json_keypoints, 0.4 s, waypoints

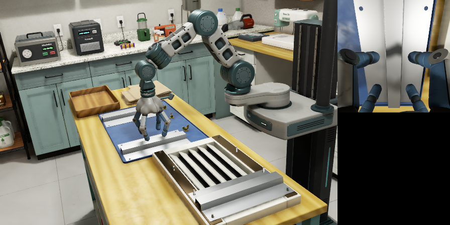R 613 -57 66, 0 0 -100, 71 70 0, 81, tips 0 -50 157, 50 0 157, 0 50 157, -50 0 157. Base. Camera 953 1156 650, -30 -88 -37, -93 36 -9
{"arm": {"points": [613.5, -57.2, 185.5, 577.3, -92.5, 65.5, 649.0, -21.2, 65.5], "thumb": [0.0, -49.9, 157.5], "index": [50.2, 0.0, 157.3], "middle": [0.0, 50.2, 157.4], "ring": [-50.1, 0.0, 157.1]}, "base": [0.0, 0.0, 0.000]}

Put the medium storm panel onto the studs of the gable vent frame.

{"arm": {"points": [613.0, -56.9, 160.0, 577.4, -92.3, 40.0, 648.7, -21.5, 40.0], "thumb": [0.0, -50.3, 157.6], "index": [50.3, 0.0, 157.2], "ring": [-50.4, 0.0, 157.2]}}
